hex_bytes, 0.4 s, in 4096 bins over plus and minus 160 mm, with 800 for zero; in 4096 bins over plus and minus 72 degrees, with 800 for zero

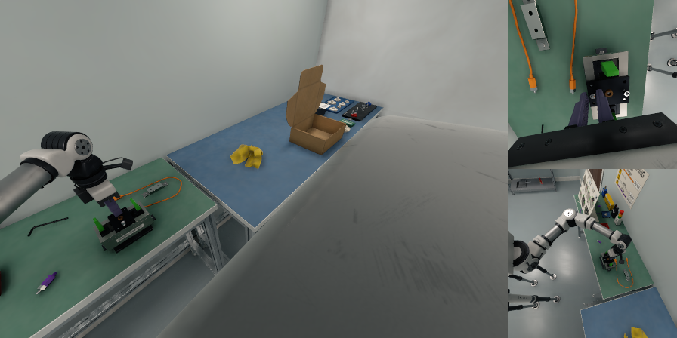R -414 454 359, 0 100 0, 79 0 -61, 16. Base. Camera 539, 0 64 77, 100 0 0

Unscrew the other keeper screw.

8067FE80B800802D35DB8800800800
